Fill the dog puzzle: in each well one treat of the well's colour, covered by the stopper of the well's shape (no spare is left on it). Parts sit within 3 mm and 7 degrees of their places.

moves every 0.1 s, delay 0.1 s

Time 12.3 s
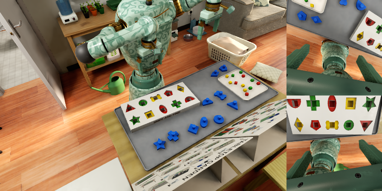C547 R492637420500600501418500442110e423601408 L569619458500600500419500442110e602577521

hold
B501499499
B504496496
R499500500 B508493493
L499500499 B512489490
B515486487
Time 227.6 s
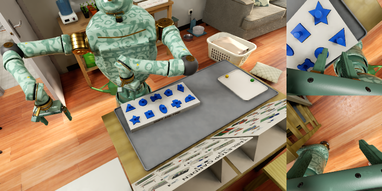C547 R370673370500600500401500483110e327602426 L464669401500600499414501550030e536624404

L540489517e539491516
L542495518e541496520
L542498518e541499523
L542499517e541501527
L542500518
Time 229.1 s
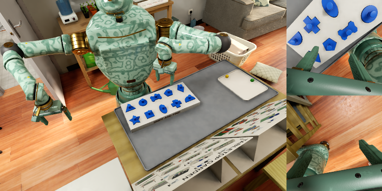C547 R371673370500600500401500483110e327602426 L510663419501600500414501550070e580619435

hold
hold
hold
hold
hold
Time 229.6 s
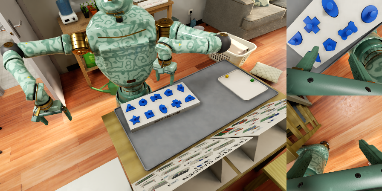C547 R370673370500600500401500483110e327602426 L510663419501600500414501550070e580619435

hold
hold
hold
hold
hold
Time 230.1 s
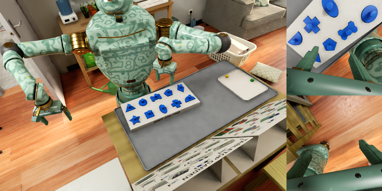C547 R370673370500600500401500483110e327602426 L510663419501600500414501550070e580619435

done
